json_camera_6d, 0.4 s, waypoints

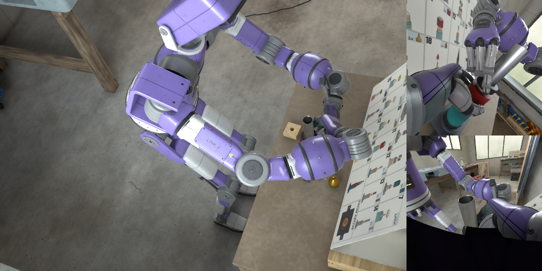R 336 1 1529, -43 37 82, 16 -86 48, 34, tips 15 13 125, 14 81 126, 6 44 74, -10 40 66. L 348 24 1573, -71 68 19, -48 -67 57, 54, tips 15 -13 124, 24 -82 125, 6 -81 125, -10 -43 55. Base. Camera 1527, -23 -52 -82
{"right": {"position": [0.336, 0.001, 1.529], "rotation": [-0.888, -0.335, -0.316, 0.156, -0.865, 0.478], "gripper": 0.034, "thumb": [0.015, 0.013, 0.125], "index": [0.014, 0.081, 0.126], "middle": [0.006, 0.044, 0.074], "ring": [-0.010, 0.040, 0.066]}, "left": {"position": [0.348, 0.024, 1.573], "rotation": [-0.512, -0.309, -0.802, -0.482, -0.669, 0.565], "gripper": 0.054, "thumb": [0.015, -0.013, 0.124], "index": [0.024, -0.082, 0.125], "middle": [0.006, -0.081, 0.125], "ring": [-0.010, -0.043, 0.055]}, "base": [0.000, 0.000, 0.000]}

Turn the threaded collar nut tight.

{"right": {"position": [0.336, 0.001, 1.529], "rotation": [-0.868, -0.417, -0.271, 0.274, -0.856, 0.439], "gripper": 0.029, "thumb": [0.015, 0.018, 0.124], "index": [0.016, 0.073, 0.125], "middle": [0.006, 0.044, 0.073], "ring": [-0.010, 0.040, 0.065]}, "left": {"position": [0.348, 0.024, 1.573], "rotation": [-0.511, -0.308, -0.803, -0.483, -0.669, 0.564], "gripper": 0.039, "thumb": [0.017, -0.037, 0.120], "index": [0.023, -0.070, 0.124], "middle": [0.006, -0.070, 0.123], "ring": [-0.010, -0.042, 0.056]}, "base": [0.000, -0.001, 0.000]}
